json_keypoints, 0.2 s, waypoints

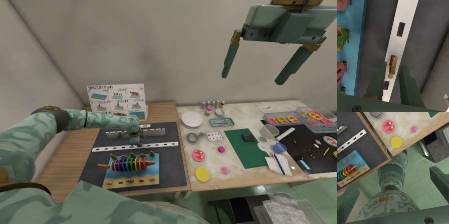R 398 -105 594, 0 0 -100, 0 -100 0, 110. L 406 300 61, 0 -1 -100, 94 34 0, 21. Base. Camera 105 22 723, 67 18 -72, 26 -96 0
{"right": {"points": [398.8, -105.3, 713.5, 398.4, -40.3, 593.5, 398.5, -170.3, 593.5]}, "left": {"points": [405.6, 300.4, 181.2, 425.2, 306.8, 61.2, 386.5, 292.7, 61.2]}, "base": [0.0, 0.0, 0.000]}

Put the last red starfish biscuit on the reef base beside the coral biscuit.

{"right": {"points": [398.2, -105.3, 713.7, 397.9, -40.3, 593.7, 398.0, -170.3, 593.7]}, "left": {"points": [405.6, 300.3, 179.8, 425.4, 306.8, 59.8, 386.7, 292.8, 59.8]}, "base": [0.0, -0.1, 0.000]}
